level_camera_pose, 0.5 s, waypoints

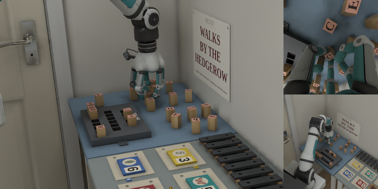R -5 525 1438, 0 100 0, 99 0 -16, 16, tips 0 -23 147, 26 -9 108, 7 10 148, -7 10 147, -26 -8 108. Camera 559, -2 34 94, 100 6 0
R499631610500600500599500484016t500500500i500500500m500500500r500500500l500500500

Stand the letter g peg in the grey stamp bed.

R498628609500600500599500484001t500510495m497493495r503492495
